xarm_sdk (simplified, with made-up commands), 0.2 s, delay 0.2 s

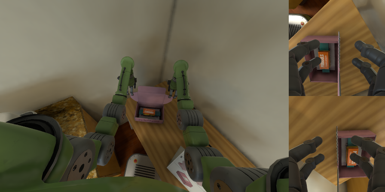R 609 -125 244, -2 0 -100, -100 -4 2, 50, tips 19 -33 147, 18 33 146, -18 33 146, -18 -33 146. L 587 197 246, -3 0 -100, 100 2 -3, 61, tips 19 39 146, 18 -38 146, -18 -38 146, -18 38 146. Base. Camera 107 13 854, 58 10 -81, 16 -99 0
right.set_servo_cartesian([608.9, -125.4, 244.1, 178.9, 0.1, -87.7])
right.set_gripper_position(334)
right.move_thumb(18.5, -32.8, 146.6)
right.move_index(18.4, 32.8, 146.5)
right.move_middle(-18.4, 33.0, 146.3)
right.move_ring(-18.4, -32.9, 146.3)
left.set_servo_cartesian([587.3, 197.3, 246.3, -178.4, -0.1, 91.3])
left.set_gripper_position(408)
left.move_thumb(18.6, 38.7, 146.1)
left.move_index(18.4, -37.9, 146.3)
left.move_middle(-18.4, -38.2, 146.3)
left.move_ring(-18.4, 38.5, 146.3)
base.move(0.0, 0.0, 0.0)

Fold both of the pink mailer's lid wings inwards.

right.set_servo_cartesian([608.3, -125.9, 244.4, 178.9, 0.2, -87.7])
right.set_gripper_position(337)
right.move_thumb(18.5, -32.3, 146.8)
right.move_index(18.4, 32.6, 146.7)
right.move_middle(-18.4, 32.9, 146.4)
right.move_ring(-18.4, -32.7, 146.4)
left.set_servo_cartesian([597.3, 193.8, 244.5, -179.1, -0.3, 91.3])
left.set_gripper_position(411)
left.move_thumb(18.6, 38.8, 146.1)
left.move_index(18.4, -38.0, 146.3)
left.move_ring(-18.4, 38.8, 146.4)
base.move(0.0, 0.1, 0.0)
